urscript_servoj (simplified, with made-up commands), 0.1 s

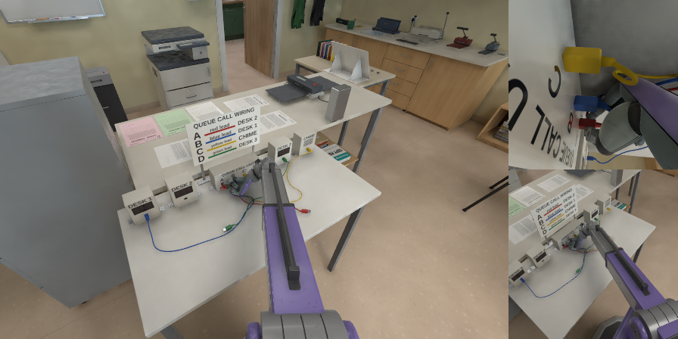R joints 36 75 232 54 -87 93, 724 -236 42, 64 77 0, -22 18 -96, 0, tips 11 39 121, 17 60 122, 7 33 73, -8 29 67, -17 31 59. Torso joints 681. Base. Camera 23 119 829, 60 -45 -66, -60 -80 0
servoj([0.6227, 1.3039, 0.232, 0.9451, -1.5260, 1.6300])
rq_move(255)
set_thumb([0.011, 0.039, 0.121])
set_index([0.017, 0.060, 0.122])
set_middle([0.007, 0.033, 0.073])
set_ring([-0.008, 0.029, 0.067])
set_little([-0.017, 0.031, 0.059])
set_torso([0.681])
set_base([0.000, 0.000, 0.0000])

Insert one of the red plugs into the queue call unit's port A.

rq_move(233)
set_thumb([0.015, 0.027, 0.122])
set_index([0.015, 0.068, 0.123])
set_middle([0.006, 0.036, 0.084])
set_ring([-0.009, 0.031, 0.075])
set_little([-0.017, 0.031, 0.066])
set_base([0.000, 0.000, 0.0002])
